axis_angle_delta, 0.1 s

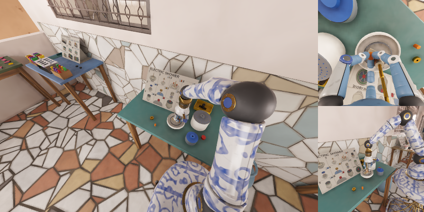R 462 179 907, 0 2 -100, 18 98 1, 7, tips 0 -12 146, 10 5 146, -10 5 146. Base. Camera 14 177 1528, 63 22 -75, 33 -94 0

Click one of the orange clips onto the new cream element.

position: 0.1 0.0 -0.2; rotation: 0.97 -0.25 0.00 1.8; gripper: 0.0; thumb: 0.0 1.4 -0.7; index: -1.8 -1.1 -1.2; middle: 1.7 -1.1 -1.2
base: 0.0 0.0 0.0
